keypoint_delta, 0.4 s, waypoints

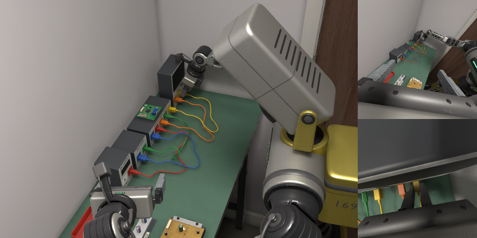R -38 1021 1330, -38 91 15, 37 0 93, 15. L -134 671 572, 9 43 90, 100 -8 -6, 110. Base. Camera 1071, -4 66 75, 100 6 0

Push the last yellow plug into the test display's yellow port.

R486501504503498515492498488 L499500500500501501500501501 B500500500
